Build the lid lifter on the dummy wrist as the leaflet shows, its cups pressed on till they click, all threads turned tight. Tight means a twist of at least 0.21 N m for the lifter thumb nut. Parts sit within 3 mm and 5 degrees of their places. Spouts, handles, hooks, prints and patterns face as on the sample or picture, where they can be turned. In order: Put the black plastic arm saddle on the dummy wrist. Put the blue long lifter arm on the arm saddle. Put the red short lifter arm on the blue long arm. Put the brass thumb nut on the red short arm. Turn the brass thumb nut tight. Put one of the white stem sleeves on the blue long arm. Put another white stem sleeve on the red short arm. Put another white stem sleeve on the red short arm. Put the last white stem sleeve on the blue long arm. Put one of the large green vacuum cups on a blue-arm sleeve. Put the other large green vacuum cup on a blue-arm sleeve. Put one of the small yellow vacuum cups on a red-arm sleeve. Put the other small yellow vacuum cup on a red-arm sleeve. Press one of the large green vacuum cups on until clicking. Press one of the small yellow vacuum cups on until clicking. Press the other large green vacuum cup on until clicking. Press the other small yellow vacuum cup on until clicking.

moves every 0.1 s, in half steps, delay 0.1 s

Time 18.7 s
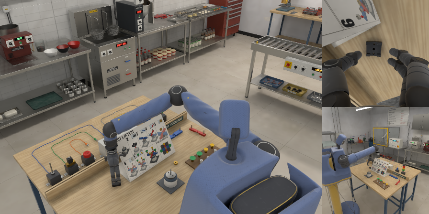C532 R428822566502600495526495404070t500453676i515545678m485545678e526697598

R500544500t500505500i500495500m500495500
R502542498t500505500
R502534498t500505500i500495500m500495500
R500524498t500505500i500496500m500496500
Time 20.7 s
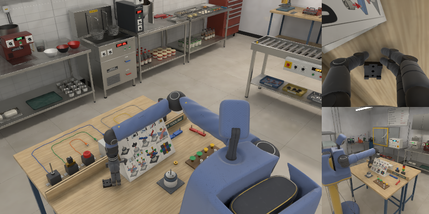C532 R428834567501600496526496404033t500471677i515526678m485526678e524704598

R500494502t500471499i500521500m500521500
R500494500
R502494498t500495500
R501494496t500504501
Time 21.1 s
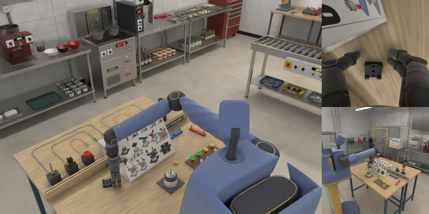C532 R428834567501600496526496404083t500443676i515548678m485548678e524704598

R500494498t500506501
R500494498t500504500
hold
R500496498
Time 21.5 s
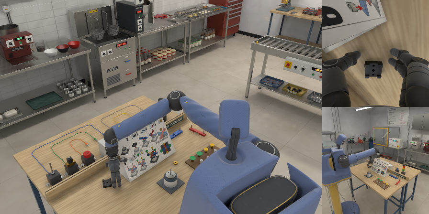C532 R428833567501600496526496404078t500448677i515549678m485549678e524704598

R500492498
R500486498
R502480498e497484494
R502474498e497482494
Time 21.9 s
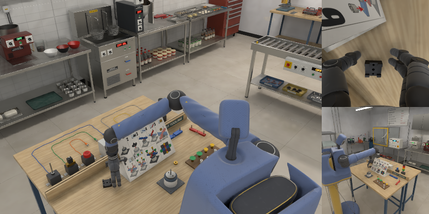C532 R428831568501600496526496404078t500449676i515549678m485549678e525701598

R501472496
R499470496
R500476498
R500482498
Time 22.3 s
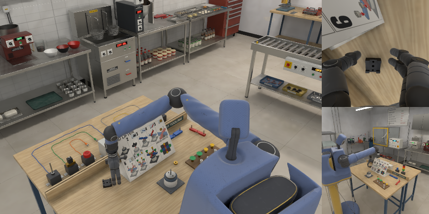C532 R428826567501600496526496404078t500449676i515549678m485549678e525698598

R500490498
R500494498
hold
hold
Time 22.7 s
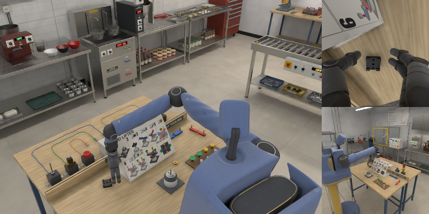C532 R428824567501600496526496404078t500449676i515549678m485549678e526697598

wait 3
R497498494502492502500
R493496493503482504500
R489494492505470507500
R486494490508460509500
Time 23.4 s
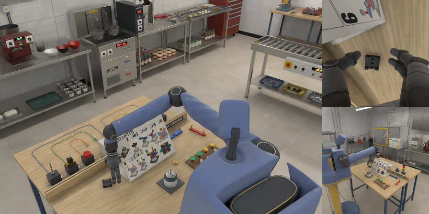C532 R427824567499600498538498408078t500449676i515549678m485549678e525695597

R486494488508448511500
R484494486510436511500
R482494489509432507500e486466476
R482494489509430503500
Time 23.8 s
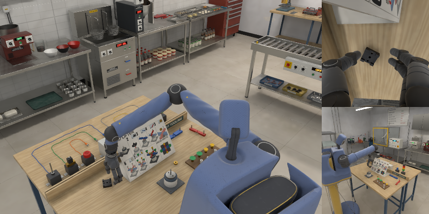C532 R423823565492600502573507433078t500449676i515549678m485549678e523689593

R480494491508430499500
R481494495508430497500
R481496497505432493500
R480496499503434491500e469510471
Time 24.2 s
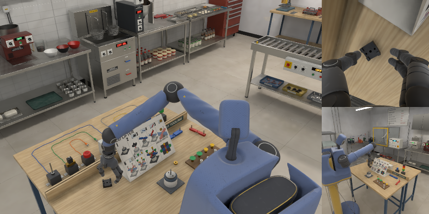C532 R419822564494600503597507478078t500449676i515549678m485549678e518682586

R482498499500442488500e471534480
R484500499500450486500e466538475
R486504500500460486500e465534469
R488506498498468490500e470534474
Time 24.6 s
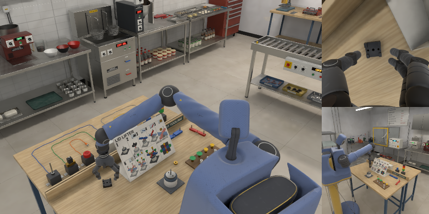C532 R415823565502600502599497515078t500449676i515549678m485549678e512688581

R491508497499478494500e480536487
R496508499500486498500e489528496
R500506498e494520499
hold
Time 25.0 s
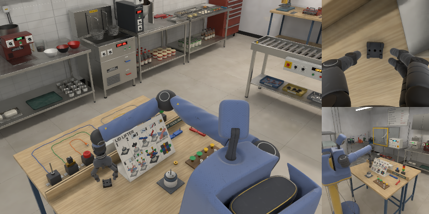C532 R414825564505600501596495527078t500449676i515549678m485549678e510693579

hold
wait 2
R502508500t500505500i500495500m500495500
R502518500
R502528500t500505500i500495500m500495500
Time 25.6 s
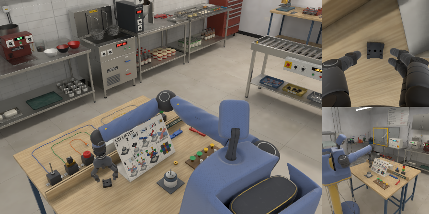C532 R414826564505600501596495527074t500451676i515548678m485548678e509694579

R502532500t500505500i500495500m500495500
R502532500t500505500i500495500m500495500e492534499
R502524500t500505500i500495500m500495500e492538501
R502512500t500505500i500495500m500495500e497532505
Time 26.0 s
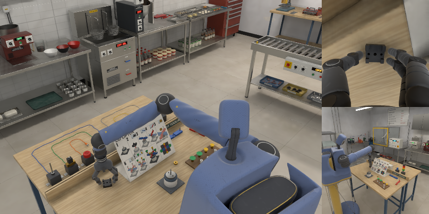C532 R414833565505600501596495527063t500457677i515542678m485542678e508700580

R502506500500500500500t500505500i500495500m500495500e499532506
Rt500505500i500495500m500495500
Rt500505500i500495500m500495500
Rt500501500i500495500m500495500
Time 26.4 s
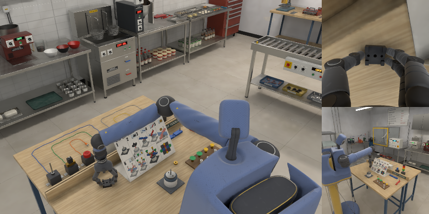C532 R414834565504600501596496527054t500460677i515537678m485537678e509703582

Rt500503499i500498499m500498499
Rt500509498i500494498m500494498
Rt500515497i500491498m500491498
Rt500517497i500490498m500490498
Ri500490498m500490498
R504498497
R506486497502502498500i500489498m500489498
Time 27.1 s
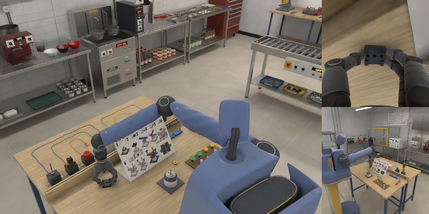C532 R414834565504600501596496527051t500461676i515534678m485535678e509703582

R508468499
R520450499503506506500
R538440498505510515500
R557446499506514525500
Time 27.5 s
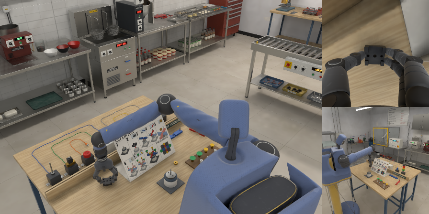C532 R417827565502600503597498523051t500462676i515535678m485535678e516696588

R565454500507514533500
R573460498508516537500
R580462495509520543500
R588464494507524545500
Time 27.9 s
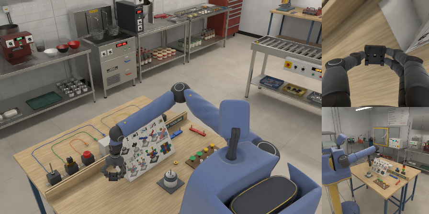C532 R430818565477597510597521513051t500462676i515535678m485535678e539690607

R600464494502528540500
R611462494495532531500e604492556
R614464494489536518500e592482542
R616464493485538508500e580478532
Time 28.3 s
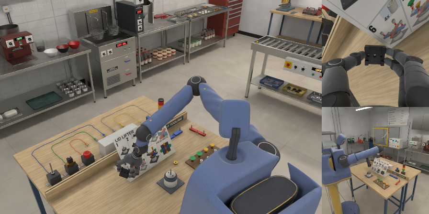C532 R452810564455587518588547492051t500462676i515535678m485535678e561687619

R617466495484538503500e575472524
R619466497483538497500e574466521
R613470500479536485500e567462512
R608468505476536474500e566456508
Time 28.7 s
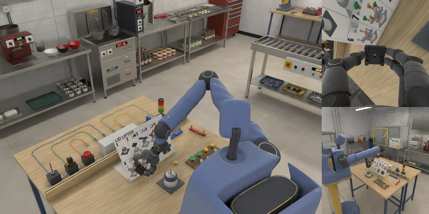C532 R477803563458589519580546462051t500462676i515535678m485535678e576680623

R599472509474532462500e560462507
R593474509470528454500e556470505
R585478513473524456500
R579482510478520463500
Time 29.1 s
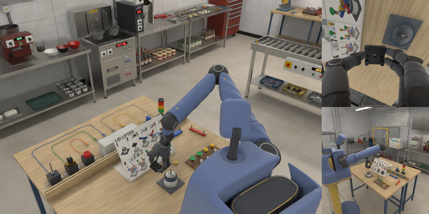C532 R499798565485599507577516438051t500462676i515535678m485535678e589673624

R568492507484516474500
R558502507489512482500
R541510504494506489500
R522514500497504494500
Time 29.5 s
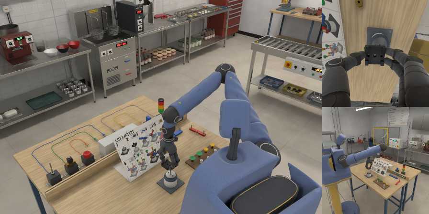C532 R513797567501600497571497430051t500462676i515535678m485535678e597674626

R508510497e502504502
Re500500500
hold
hold
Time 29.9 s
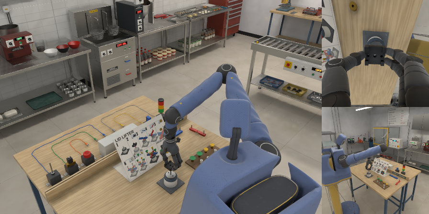C532 R515799567503600497570496429051t500462676i515535678m485535678e597675626

hold
R500498498
hold
hold
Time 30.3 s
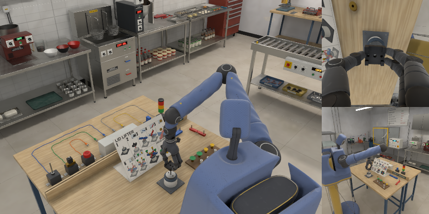C532 R515799567503600497570496429051t500462676i515535678m485535678e597675626

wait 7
R499500496
R501504494502500500500
R501506492
R501508492
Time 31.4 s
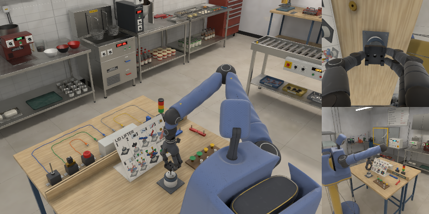C532 R516800567503600497570496429051t500462676i515535678m485535678e596675626

R501508492
R501506492502502498500
R501506494
R499506496
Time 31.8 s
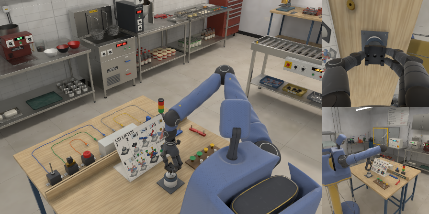C532 R516803566504600498570496428051t500462676i515535678m485535678e594677626

R500508498
R500508498
R499508496
R499508496
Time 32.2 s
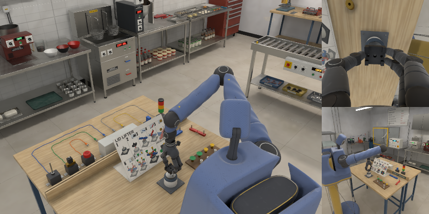C532 R516805566504600498570496428051t500462676i515535678m485535678e593678627

R499510496
R500510498
R500508498
R500506498
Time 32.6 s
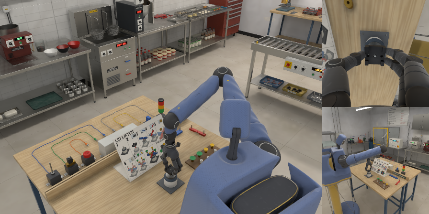C532 R516807566504600498570496428051t500462676i515535678m485535678e592680627

R499508496
R499508496
R499508496
R499508496
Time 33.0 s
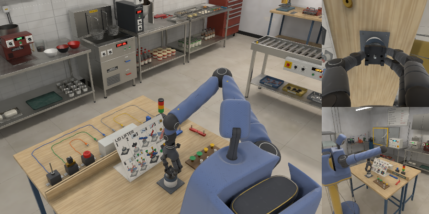C532 R516809566504600498570496428051t500462676i515535678m485535678e592682627

R499508496
R500508498
R500508498
R500510498e505504503
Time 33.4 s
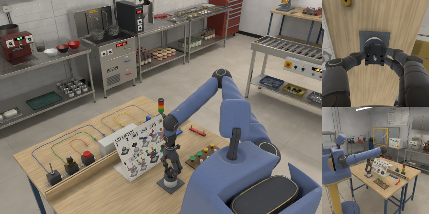C532 R516812566504600498570496428051t500462676i515535678m485535678e591684628

R499508496
R499508496
R499508496
R500504498
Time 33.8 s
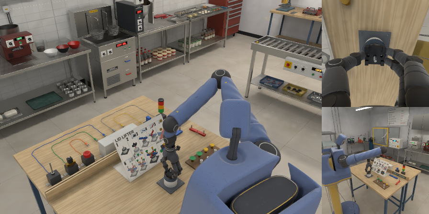C532 R516814565504600498570496428051t500462676i515535678m485535678e590685628

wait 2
Rt500514497
R500498498t500507499i500495499m500495499
R500496498t500499500i500501500m500501500
Rt500498500i500502500m500502500
R499492496t500497500i500503500m500503500
R499478496t500497500i500504500m500504500
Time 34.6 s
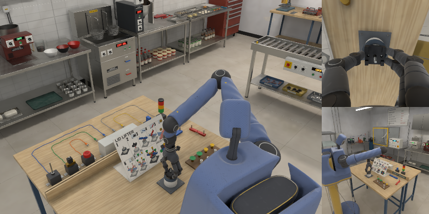C532 R516814566504600498570496428055t500460677i515537678m485537678e590684628

R500464500500502502500t500495500i500506500m500506500
R502450512503510504500t500497500
R506444527505522505500t500498500i500504500m500504500
R510446551510532513500
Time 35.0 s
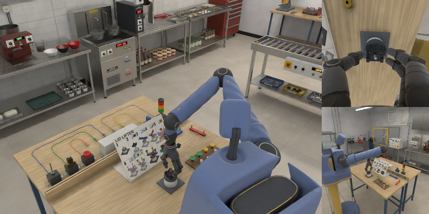C532 R516806568502600499566498425064t500456677i515542678m485542678e597678627

R513458571513540518500e594480505
R517468582516546524500
R518478584519550527500
R515486583519552531500
